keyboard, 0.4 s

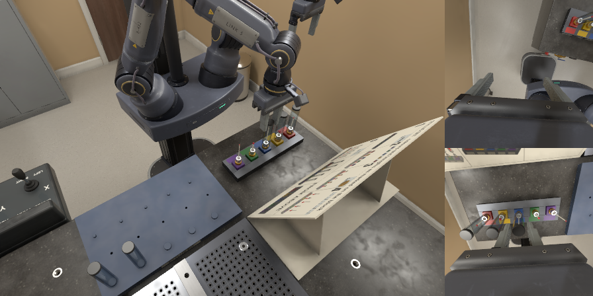R 134 523 533, 0 100 0, -82 0 -58, 35. L 265 425 848, 0 100 0, -74 0 -67, 110. Base. Camera 664, 0 77 64, 100 0 0

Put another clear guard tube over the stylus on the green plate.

R> a18 r66 s20 z4
